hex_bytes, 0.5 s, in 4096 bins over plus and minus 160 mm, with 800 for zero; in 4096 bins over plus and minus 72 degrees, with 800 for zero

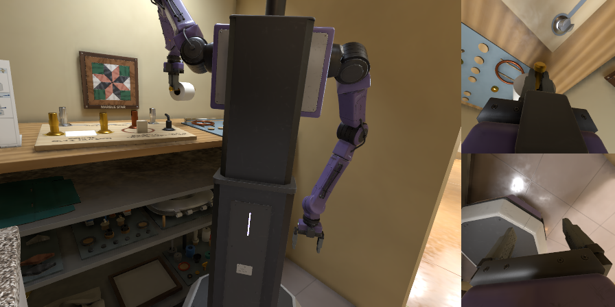R 383 662 919, 0 100 0, 98 0 -18, 94. L -299 23 1311, 0 100 0, -92 0 40, 15. Base. Camera 1082, 2 27 96, 100 -7 0

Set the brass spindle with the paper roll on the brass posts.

80E7FD8018008008000008128117FF800800800FFC800800920
